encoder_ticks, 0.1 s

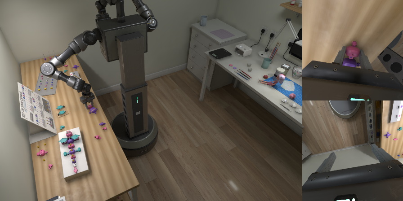R joints 141 -11 -129 99 -33 43 -156, 455 34 416, 0 0 -100, 0 100 0, 110. L joints -19 69 -118 124 64 -39 -114, -102 404 18, 0 0 -100, 27 -96 0, 40. Torso joints 827. Base. Camera -1511 534 1299, 66 -33 -68, -45 -89 0
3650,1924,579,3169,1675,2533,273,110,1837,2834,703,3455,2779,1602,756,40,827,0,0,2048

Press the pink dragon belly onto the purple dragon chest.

3651,1926,579,3170,1675,2533,273,110,1830,2836,703,3463,2791,1605,743,30,827,0,0,2048
